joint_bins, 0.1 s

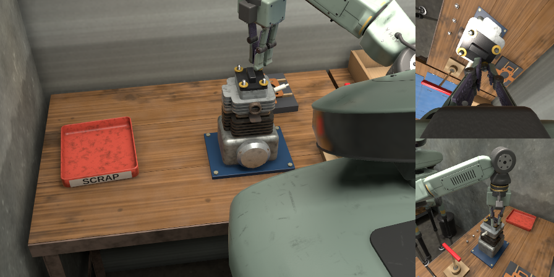R joints 50 118 -74 77 -64 110 100, 742 -49 247, 0 0 -100, 90 43 0, 13. Torso joints 606. Base. Camera -133 288 846, 73 -19 -66, -26 -97 -2

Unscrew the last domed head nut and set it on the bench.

126 124 133 128 123 132 87 17 127 128 128 128
